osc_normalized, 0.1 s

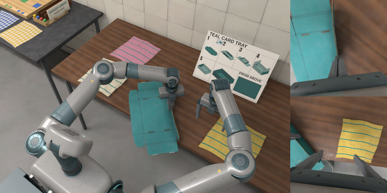R 657 -291 146, -1 0 -100, 0 -100 0, 128. L 694 -39 37, 0 0 -100, 69 -73 0, 2. Base. Camera -120 -497 1257, 51 39 -77, 58 -81 -4

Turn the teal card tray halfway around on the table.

[0.000, 0.000, 0.000, 0.000, 0.000, 0.000, -1.00, 0.001, 0.027, 0.000, 0.001, 0.000, 0.105, 0.95, 0.000, 0.000, 0.000]
